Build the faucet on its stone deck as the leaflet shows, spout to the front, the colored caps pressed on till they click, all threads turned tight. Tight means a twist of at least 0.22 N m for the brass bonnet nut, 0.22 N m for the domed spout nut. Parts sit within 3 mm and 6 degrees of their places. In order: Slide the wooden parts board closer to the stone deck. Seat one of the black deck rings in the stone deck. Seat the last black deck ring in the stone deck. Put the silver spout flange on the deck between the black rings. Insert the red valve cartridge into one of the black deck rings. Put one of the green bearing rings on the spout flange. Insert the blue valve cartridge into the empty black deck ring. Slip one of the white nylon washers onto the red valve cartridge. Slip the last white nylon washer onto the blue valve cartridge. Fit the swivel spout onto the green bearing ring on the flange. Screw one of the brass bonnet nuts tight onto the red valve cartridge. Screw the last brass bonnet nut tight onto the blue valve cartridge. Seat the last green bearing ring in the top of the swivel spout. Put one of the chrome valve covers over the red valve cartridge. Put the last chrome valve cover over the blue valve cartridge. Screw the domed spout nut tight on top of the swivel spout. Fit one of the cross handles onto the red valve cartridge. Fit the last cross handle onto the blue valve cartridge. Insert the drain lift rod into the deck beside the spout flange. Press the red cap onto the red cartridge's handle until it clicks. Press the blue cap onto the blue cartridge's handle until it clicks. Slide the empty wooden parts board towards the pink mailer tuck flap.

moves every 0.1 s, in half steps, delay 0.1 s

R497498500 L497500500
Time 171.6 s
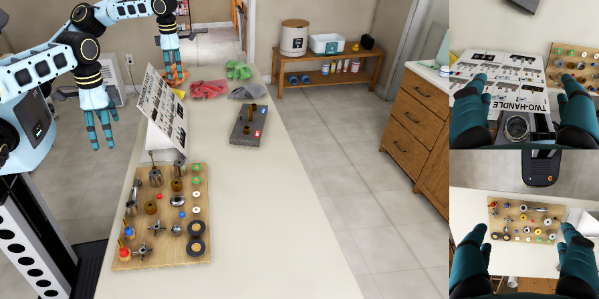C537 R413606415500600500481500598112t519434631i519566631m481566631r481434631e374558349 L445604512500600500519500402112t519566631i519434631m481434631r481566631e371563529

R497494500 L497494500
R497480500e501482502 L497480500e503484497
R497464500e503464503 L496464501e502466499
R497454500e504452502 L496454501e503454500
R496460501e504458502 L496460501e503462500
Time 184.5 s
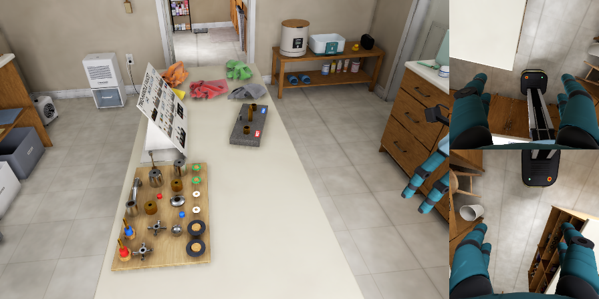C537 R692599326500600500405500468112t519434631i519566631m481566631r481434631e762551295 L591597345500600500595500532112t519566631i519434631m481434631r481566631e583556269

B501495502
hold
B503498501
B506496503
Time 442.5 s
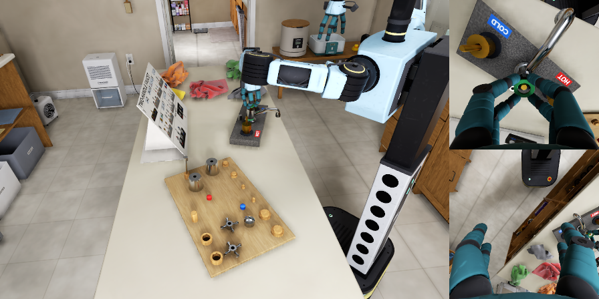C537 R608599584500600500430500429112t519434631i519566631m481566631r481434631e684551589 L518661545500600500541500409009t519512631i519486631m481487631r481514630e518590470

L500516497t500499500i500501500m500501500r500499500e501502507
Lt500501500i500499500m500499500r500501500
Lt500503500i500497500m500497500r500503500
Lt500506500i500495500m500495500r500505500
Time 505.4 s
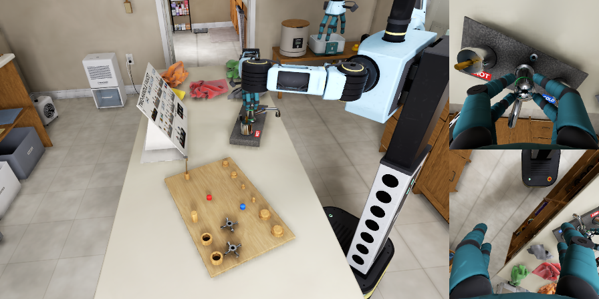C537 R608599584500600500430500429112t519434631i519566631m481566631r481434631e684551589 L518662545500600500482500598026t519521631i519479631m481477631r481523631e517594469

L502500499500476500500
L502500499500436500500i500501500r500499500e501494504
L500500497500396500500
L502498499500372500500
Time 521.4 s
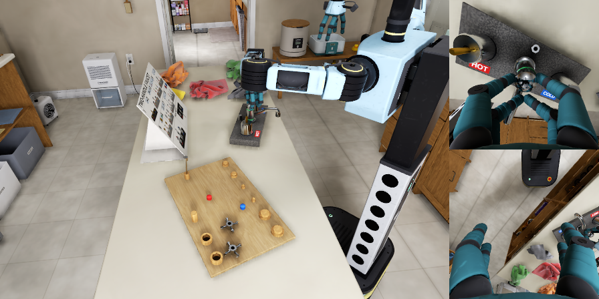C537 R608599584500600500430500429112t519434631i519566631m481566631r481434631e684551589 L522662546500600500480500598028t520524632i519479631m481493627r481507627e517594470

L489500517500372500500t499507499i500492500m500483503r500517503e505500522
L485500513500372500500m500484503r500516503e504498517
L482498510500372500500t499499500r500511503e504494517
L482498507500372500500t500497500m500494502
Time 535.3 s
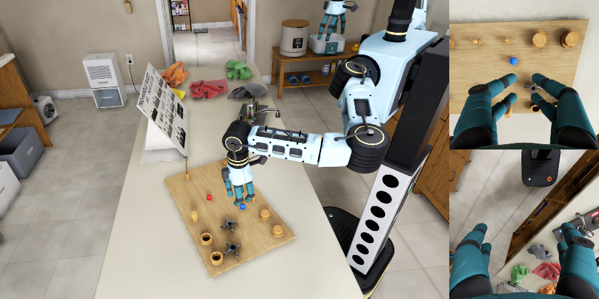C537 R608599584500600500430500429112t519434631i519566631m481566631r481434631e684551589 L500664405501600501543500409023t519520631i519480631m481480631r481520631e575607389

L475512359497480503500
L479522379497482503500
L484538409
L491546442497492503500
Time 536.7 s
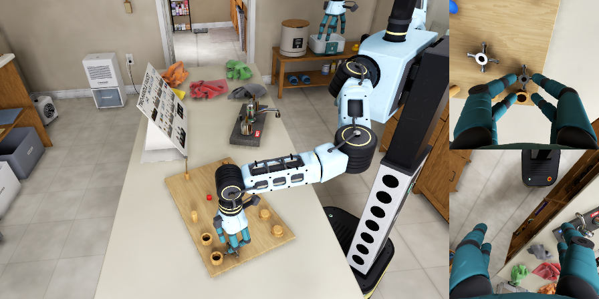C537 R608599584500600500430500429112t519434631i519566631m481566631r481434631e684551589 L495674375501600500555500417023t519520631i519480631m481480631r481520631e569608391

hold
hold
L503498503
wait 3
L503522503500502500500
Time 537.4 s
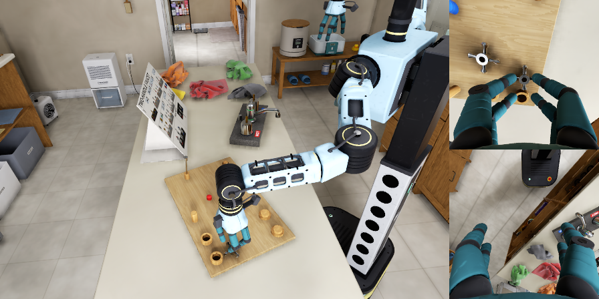C537 R608599584500600500430500429112t519434631i519566631m481566631r481434631e684551589 L495674376501600500555500417023t519520631i519480631m481480631r481520631e569608391

L503544503500504500500e497520505
L503558503
L503552500
L501534502
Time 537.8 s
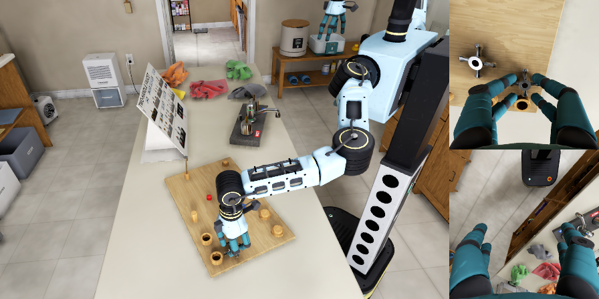C537 R608599584500600500430500429112t519434631i519566631m481566631r481434631e684551589 L495681376501600500554500416023t519520631i519480631m481480631r481520631e568610391

L503516500
hold
Lt500495500i500505500m500505500r500495500
L503500500
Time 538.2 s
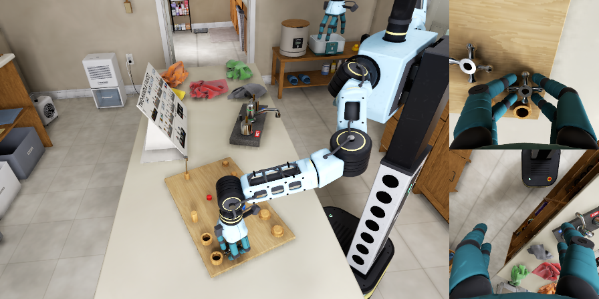C537 R608599584500600500430500429112t519434631i519566631m481566631r481434631e684551589 L495684376501600500554500416023t519520631i519480631m481480631r481520631e567612392

Lt500495500i500505500m500505500r500495500
Lt500495500i500505500m500505500r500495500
Lt500495500i500505500m500505500r500495500
Lt500495500i500505500m500505500r500495500
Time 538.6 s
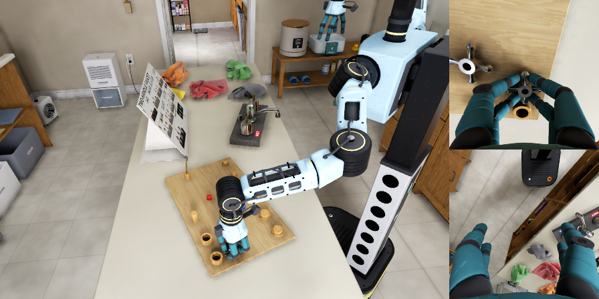C537 R608599584500600500430500429112t519434631i519566631m481566631r481434631e684551589 L495684376501600500554500416011t519513631i519486631m481486631r481514631e567612392

Lt500495500i500505500m500505500r500495500
Lt499499499i500502499m500501499r500498499
Lt499496498i500507497m500506497r500494497
Lt500493497i500512495m500511495r500489495
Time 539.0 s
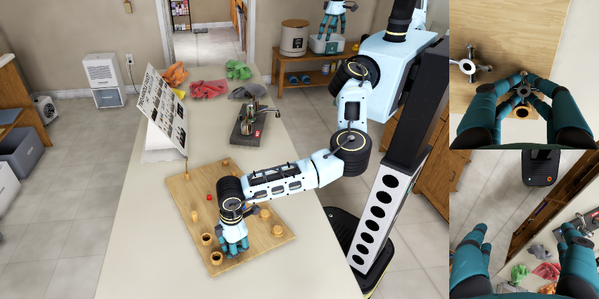C537 R608599584500600500430500429112t519434631i519566631m481566631r481434631e684551589 L495684376501600500554500416007t519511631i519488632m481489631r481511632e567612392

Lt500491496i500514494m500513494r500487494
Li500513494
Lt500495498i500508497m500508497r500492497
Li500508496
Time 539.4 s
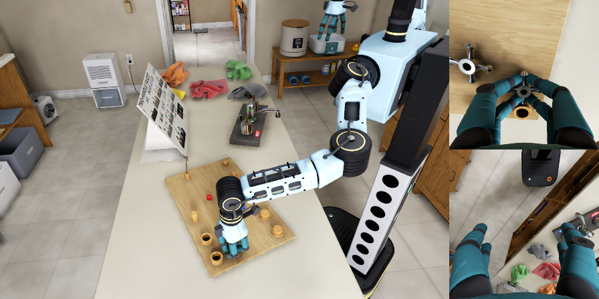C537 R608599584500600500430500429112t519434631i519566631m481566631r481434631e684551589 L495684376501600500554500416003t518509631i519490631m481490630r481510631e567612392

hold
hold
L504474505501502502500
L504452515
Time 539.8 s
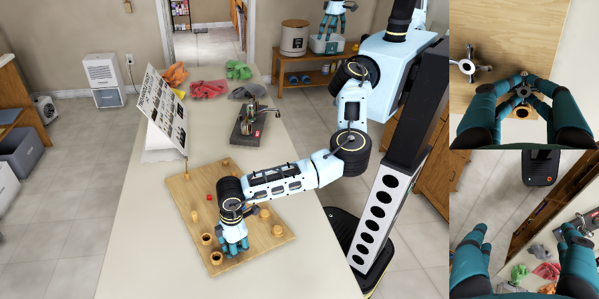C537 R608599584500600500430500429112t519434631i519566631m481566631r481434631e684551589 L495684376501600500554500416004t518510631i519490631m481490631r481510631e567612392

L508440540500506500500
L511444572500512500500
L517452604500516500500t501494498i500510496m500510496r500490496
L519462625500520500500t501493497i500512495m500512495r500489495e522494495
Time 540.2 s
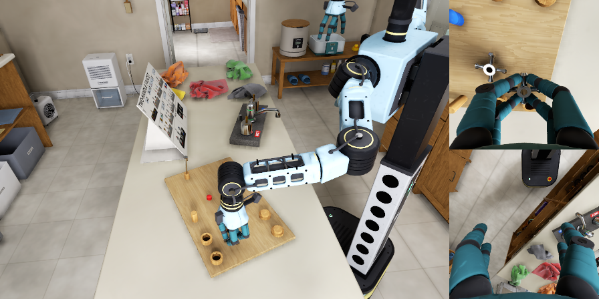C537 R608599584500600500430500429112t519434631i519566631m481566631r481434631e684551589 L495677381500600500551500414004t518510631i519490631m481490631r481510631e570610391

L521466637500522500500r500488495e513498497
L522470641500522500500e504498499
L520470642502522499500t500493497e493498501
L520470642503522500500e480496504
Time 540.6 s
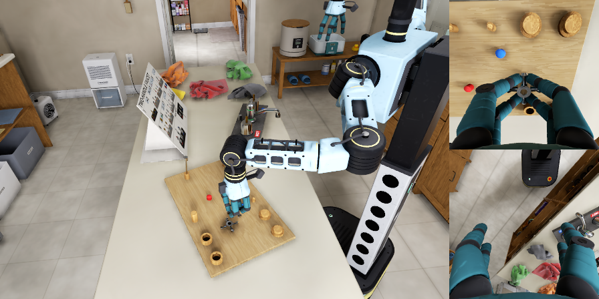C537 R608599584500600500430500429112t519434631i519566631m481566631r481434631e684551589 L498671404500600499540499408004t519509631i519490631m481490631r481510631e573609390

L520470642503522500500e471498506
L522470644503522500500e462498508
L523470643502522499500
L522470644502522499500
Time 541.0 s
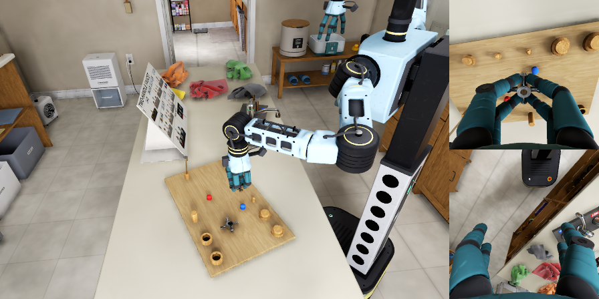C537 R608599584500600500430500429112t519434631i519566631m481566631r481434631e684550589 L500667423500600499531499405004t519509631i519490631m481490631r481510631e570608391

L522470644502524499500
L522470644502524499500
L523470643502524499500e413484536
L522470641503522500500e406482550
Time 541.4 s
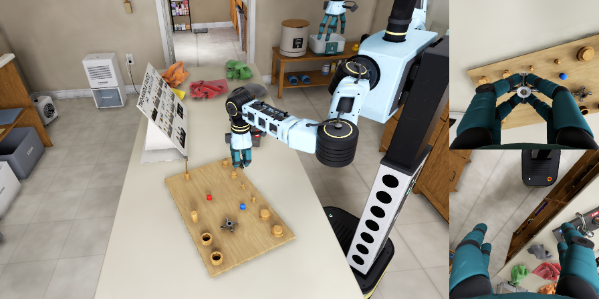C537 R608599584500600500430500429112t519434631i519566631m481566631r481434631e684551589 L503662448500600499517499401004t519509631i519490631m481490631r481510631e559606394

L522470641503522500500e404478557
L522468641503522500500
L523470643502522499500
L522470644502522499500
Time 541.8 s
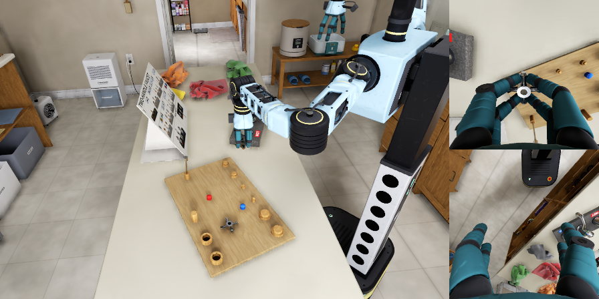C537 R608599584500600500430500429112t519434631i519566631m481566631r481434631e684550589 L506657470500600499505499400004t519509631i519490631m481490631r481510631e544602402

L522470644502522499500
L522470644503522500500
L522468644503522500500
L522470641501522502500
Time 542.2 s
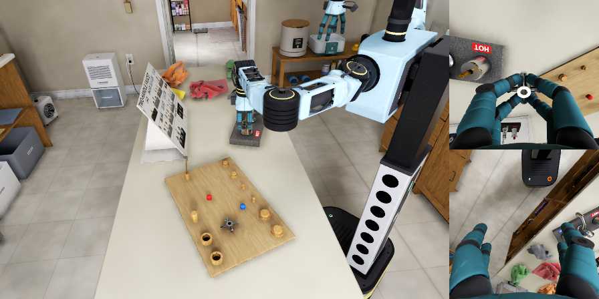C537 R608599584500600500430500429112t519434631i519566631m481566631r481434631e684550589 L509653493500600499493499400004t519509631i519490631m481490631r481510631e529595417

L521472637501522502500e449454626
L520480627503520500500
L515504599503516500500
L511526569
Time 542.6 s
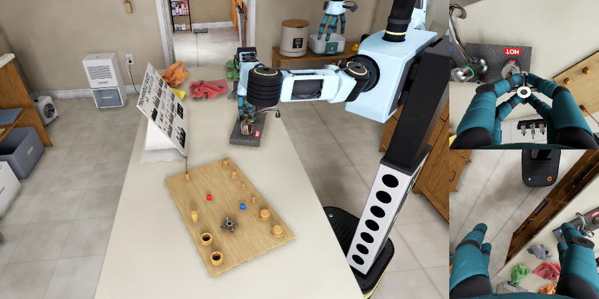C537 R608599584500600500430500429112t519434631i519566631m481566631r481434631e684551589 L512649514500600499482499402004t519509630i519490631m481490631r481510631e520588436

L507536539503506500500
L504532517
L502520506
L501510502i499512495m499512494r499488494
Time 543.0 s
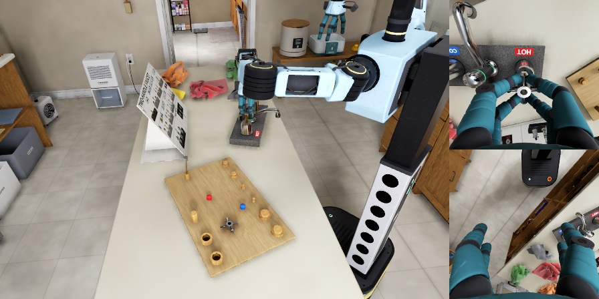C537 R608599584500600500430500429112t519434631i519566631m481566631r481434631e684551589 L513654521500600500478500402004t519509630i519490631m481490631r481510631e518588445

hold
L502502499
hold
hold
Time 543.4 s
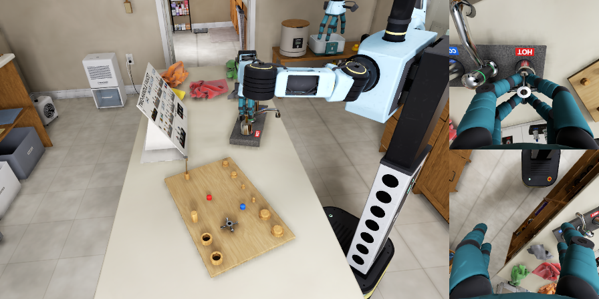C537 R608599584500600500430500429112t519434631i519566631m481566631r481434631e684551589 L513655521500600500478500402004t519509631i519490631m481490630r481510630e517588445

hold
L502498499
Li499512495m499512495r499488495
L502502499
L503508497
L503516497
L503520497i499512495m499512495r499488495
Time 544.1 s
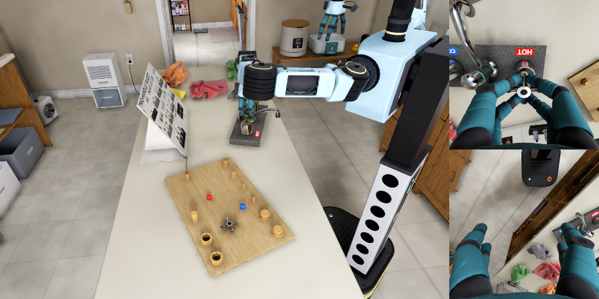C537 R608599584500600500430500429112t519434631i519566631m481566631r481434631e684551589 L513656521500600500478500402003t519509631i519490631m481490630r481510631e517589445

L502518499i499512495m499512495r499488495
Li499512495m499512495r499488495
Li499512495m499512495r499488495
Li499512495m499512495r499488495
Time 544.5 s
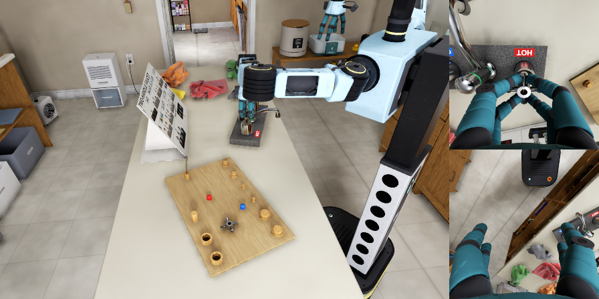C537 R608599584500600500430500429112t519434631i519566631m481566631r481434631e684551589 L513659521500600500478500402003t519509631i519490631m481490630r481510631e517590445

Li499512495m499512495r499488495
Li499512495m499512495r499488495
Li499512495m499512495r499488495
Li499512495m499512495r499488495
L503506497i499512495m499512495r499488495
L503520497i499512495m499512495r499488495
L503530497i499512495m499512494r499488494
L503530500t501493497i498512495m498512495r498488495
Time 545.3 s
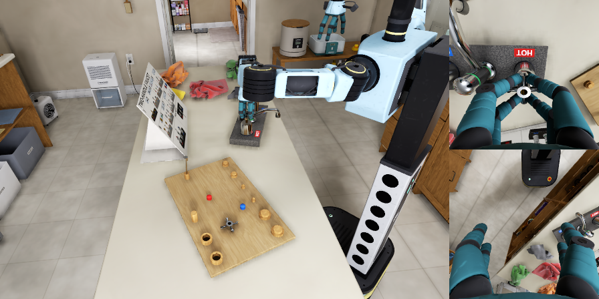C537 R608599584500600500430500429112t519434631i519566631m481566631r481434631e684551589 L513660520500600500478500402004t519509630i519490631m481490630r481509631e517590445

L503524500t500497499i499506498m499506498r499494498
Lt499500500i500499500m500500501r500500501
Lt500502500i500498500m500498500r500502500
Lt500504500i500496500m500496500r500504500
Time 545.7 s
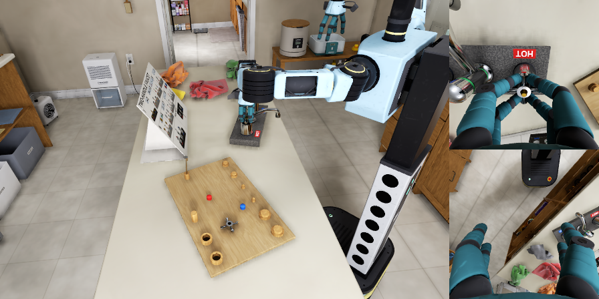C537 R608599584500600500430500429112t519434631i519566631m481566631r481434631e684551589 L513665521500600500478500402005t518510631i519489631m481489631r481510631e517592446

Lt501507500i500494500m500493499r500507499
Lt500508500i500494500r500507500
Lt500504500i500496500m500496500r500505500
Lr500502500
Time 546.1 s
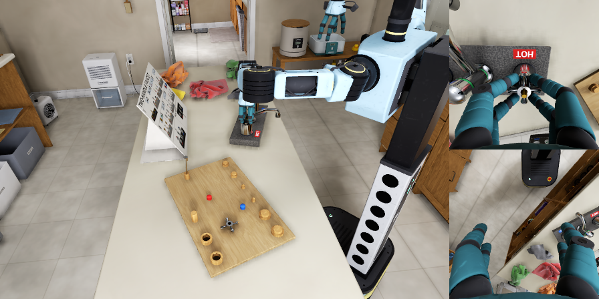C537 R608599584500600500430500429112t519434631i519566631m481566631r481434631e684551589 L513665521500600500478500402017t519517631i519484631m481484631r481516631e517592446

L502488499
L502470499
L502452499
L503438497e503476497
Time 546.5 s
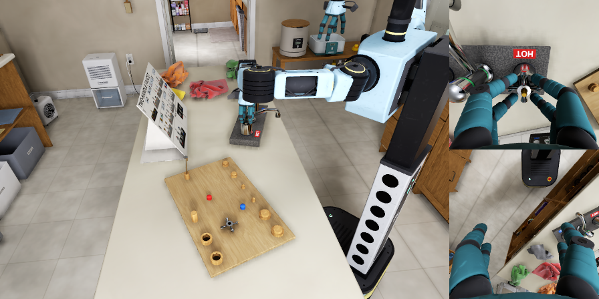C537 R608599584500600500430500429112t519434631i519566631m481566631r481434631e684551589 L513664521500600500478500402020t519518631i519482631m481482631r481518631e517591446

L503442497
L502460499
hold
hold
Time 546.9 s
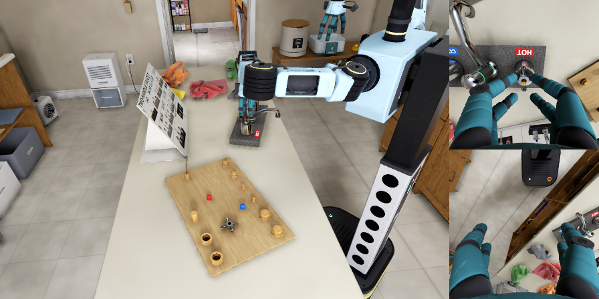C537 R608599584500600500430500429112t519434631i519566631m481566631r481434631e684551589 L513655520500600501478501402020t519518631i519482631m481482631r481518631e518588444

hold
hold
L499500474498498501500t500502500i500498500m500498500r500502500
L493504445498494501500
